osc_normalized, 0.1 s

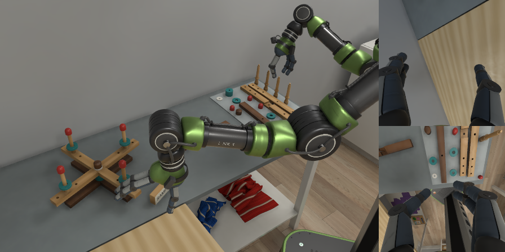R 404 -327 304, 0 0 -100, -67 -74 0, 44, tips 0 -31 146, 12 30 147, -12 30 147. L 673 471 314, 49 21 -85, -78 -33 -53, 126, tips 0 75 145, 12 -74 147, -12 -74 147. Base. Camera 398 1017 1033, 22 -76 -62, -96 -29 1

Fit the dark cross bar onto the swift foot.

[0.002, 0.000, -0.016, 0.000, 0.000, 0.000, 0.30, 0.000, 0.000, 0.000, 0.000, 0.000, 0.000, 0.000, 0.000, 0.000, 0.002, 0.000, -0.012, 0.000, 0.000, 0.000, -1.00, 0.000, 0.000, 0.000, 0.000, 0.000, 0.000, 0.000, 0.000, 0.000, 0.000, 0.000, 0.000]
